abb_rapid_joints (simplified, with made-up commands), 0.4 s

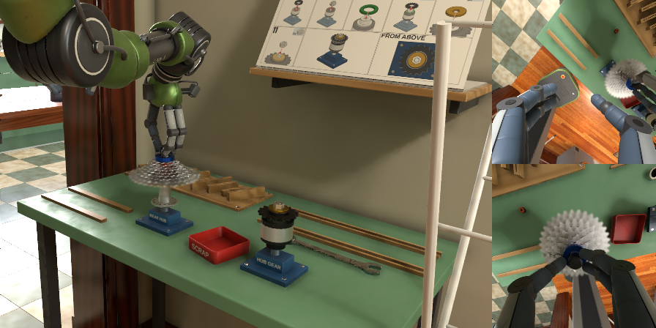R joints -34 25 72 35 -79 114, 521 144 170, 0 -1 -100, 13 -99 1, 21, tips 0 -20 145, 12 16 147, -12 19 147. L joints 17 -15 140 30 -96 140, 373 254 285, 0 1 -100, 83 -56 0, 50, tips 0 34 145, 12 -33 147, -12 -33 146. Torso joints 823. Base. Camera 50 -757 435, 58 76 -28, 80 -60 5
T_ROB_R: MoveAbsJ [-33.5,25.0,71.6,35.3,-79.2,114.4], v10, fine, tool0;
T_ROB_R: g_MoveTo 20.7;
T_ROB_R: Set_thumb [0.0,-20.0,145.3];
T_ROB_R: Set_index [11.5,16.3,146.8];
T_ROB_R: Set_middle [-11.5,19.1,146.6];
T_ROB_L: MoveAbsJ [16.9,-15.1,139.9,29.7,-95.7,140.1], v10, fine, tool0;
T_ROB_L: g_MoveTo 50.2;
T_ROB_L: Set_thumb [0.0,34.1,145.4];
T_ROB_L: Set_index [11.5,-33.3,146.7];
T_ROB_L: Set_middle [-11.5,-33.1,146.5];
Set_torso [822.9];
Set_base [0.0,0.0,0.0];

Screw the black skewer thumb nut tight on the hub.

T_ROB_R: MoveAbsJ [-33.8,38.8,48.7,34.1,-108.7,61.2], v300, fine, tool0;
T_ROB_R: g_MoveTo 12.0;
T_ROB_R: Set_thumb [0.0,-15.9,145.3];
T_ROB_R: Set_index [11.5,11.7,146.9];
T_ROB_R: Set_middle [-11.5,14.0,146.6];
T_ROB_L: g_MoveTo 51.0;
T_ROB_L: Set_thumb [0.0,34.4,145.4];
T_ROB_L: Set_index [11.5,-34.1,146.7];
T_ROB_L: Set_middle [-11.5,-33.8,146.4];
Set_base [0.2,0.1,0.0];
